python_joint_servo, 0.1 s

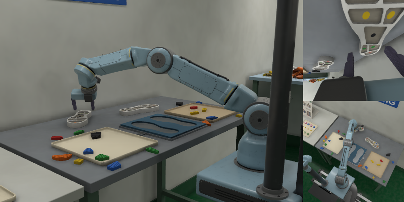R joints -17 59 7 46 -54 82 -123, 761 169 57, 26 -31 -91, 77 64 0, 68. Torso joints 390. Base. Camera -365 1087 382, 63 -75 -20, -76 -65 0
arm.servo_j([-0.297, 1.029, 0.122, 0.804, -0.950, 1.435, -2.153])
arm.gripper.move(0.068)
torso.move(0.390)
base.move(0.000, 0.000, 0.000)

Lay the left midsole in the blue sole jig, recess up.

arm.servo_j([-0.319, 1.031, 0.098, 0.788, -0.975, 1.441, -2.142])
